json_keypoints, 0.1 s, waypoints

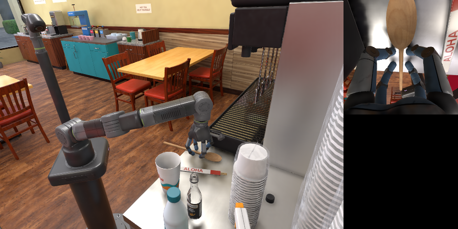R 613 -225 15, -4 4 -100, -100 -9 4, 36, tips 0 -26 146, 26 0 146, 0 26 146, -27 0 146. Camera 410 -949 633, 11 87 -49, 99 -16 -6
{"arm": {"points": [617.9, -229.6, 135.2, 640.8, -222.6, 14.3, 584.9, -227.6, 16.5], "thumb": [0.0, -25.9, 146.1], "index": [26.3, 0.4, 146.1], "middle": [0.3, 26.3, 146.5], "ring": [-26.9, 0.2, 146.4]}}

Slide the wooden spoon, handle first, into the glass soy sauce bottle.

{"arm": {"points": [617.1, -230.5, 133.4, 636.0, -223.4, 12.8, 589.3, -227.8, 14.3], "thumb": [0.0, -22.0, 146.1], "index": [22.3, 0.4, 146.1], "middle": [0.3, 21.3, 146.5], "ring": [-21.8, 0.2, 146.4]}}
